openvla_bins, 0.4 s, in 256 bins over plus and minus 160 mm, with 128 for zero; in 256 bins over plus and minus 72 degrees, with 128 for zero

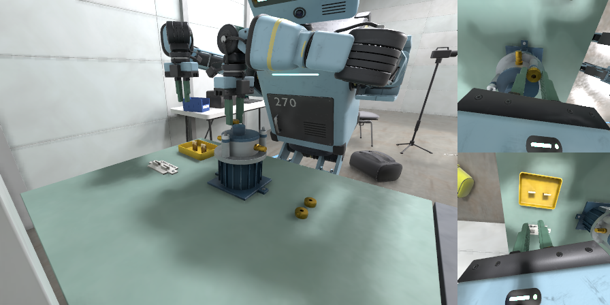R -164 -197 760, 1 93 37, 92 13 -37, 18. L 17 -97 618, 0 93 36, 77 -24 60, 28. Base. Camera 311, -1 -93 -36

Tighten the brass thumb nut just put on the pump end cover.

128 128 128 128 128 128 41 128 128 128 128 206 159 50 128 128 128
